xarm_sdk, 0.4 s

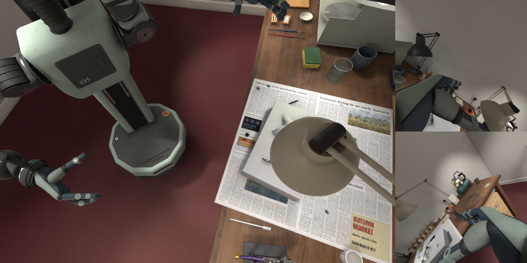R 493 -92 1043, 13 99 -6, 95 -14 -29, 81, tips 13 -10 103, 18 89 104, 3 90 105, -11 90 102. L 438 402 1229, 93 -37 -4, -37 -93 10, 81, tips 13 10 103, 18 -89 104, 3 -89 105, -11 -90 102. Camera 744 114 1522, -41 14 -90, 48 87 -9
right.set_servo_cartesian([492.7, -92.5, 1043.2, -101.7, -72.9, 3.6])
right.set_gripper_position(850)
right.move_thumb(12.5, -10.3, 103.3)
right.move_index(17.8, 89.0, 104.3)
right.move_middle(3.3, 89.6, 105.3)
right.move_ring(-10.6, 89.9, 102.2)
left.set_servo_cartesian([437.9, 401.8, 1229.1, 112.8, -83.6, 45.5])
left.set_gripper_position(850)
left.move_thumb(12.6, 10.3, 103.3)
left.move_index(17.8, -89.0, 104.3)
left.move_middle(3.4, -89.5, 105.3)
left.move_ring(-10.6, -90.1, 102.1)

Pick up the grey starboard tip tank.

left.set_servo_cartesian([437.9, 401.5, 1228.7, 112.8, -83.6, 45.5])
left.set_gripper_position(755)
left.move_index(13.8, -89.0, 104.3)
left.move_middle(3.3, -52.3, 93.2)
left.move_ring(-10.6, -54.1, 98.1)
